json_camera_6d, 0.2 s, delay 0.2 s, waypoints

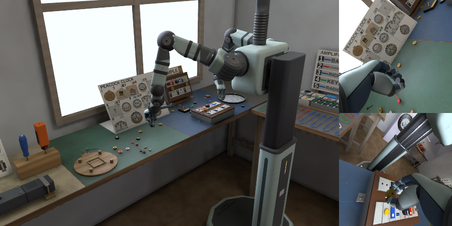R 344 -102 1966, 2 92 40, 14 39 -91, 16, tips 12 24 104, 20 53 106, 5 51 105, -9 36 47. L -92 60 1598, 2 92 40, 52 33 -79, 11, tips 13 -27 104, 20 -50 105, 5 -51 105, -8 -36 47. Base. Camera 800, -2 -92 -40
{"right": {"position": [0.344, -0.102, 1.966], "rotation": [0.990, -0.073, 0.122, 0.141, 0.390, -0.910], "gripper": 0.016, "thumb": [0.012, 0.024, 0.104], "index": [0.020, 0.053, 0.106], "middle": [0.005, 0.051, 0.105], "ring": [-0.009, 0.036, 0.047]}, "left": {"position": [-0.092, 0.060, 1.598], "rotation": [0.855, -0.226, 0.467, 0.518, 0.329, -0.789], "gripper": 0.011, "thumb": [0.013, -0.027, 0.104], "index": [0.020, -0.050, 0.105], "middle": [0.005, -0.051, 0.105], "ring": [-0.008, -0.036, 0.047]}, "base": [0.000, 0.000, 0.000]}

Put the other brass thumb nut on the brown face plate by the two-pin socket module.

{"right": {"position": [0.332, -0.088, 1.956], "rotation": [0.962, -0.124, 0.242, 0.271, 0.375, -0.887], "gripper": 0.000, "thumb": [0.014, 0.036, 0.101], "index": [0.019, 0.043, 0.103], "middle": [0.005, 0.048, 0.104], "ring": [-0.009, 0.036, 0.047]}, "left": {"position": [-0.092, 0.059, 1.598], "rotation": [0.859, -0.222, 0.461, 0.511, 0.332, -0.793], "gripper": 0.000, "thumb": [0.015, -0.039, 0.101], "index": [0.019, -0.043, 0.103], "middle": [0.005, -0.046, 0.103], "ring": [-0.008, -0.035, 0.048]}, "base": [0.000, 0.000, 0.000]}
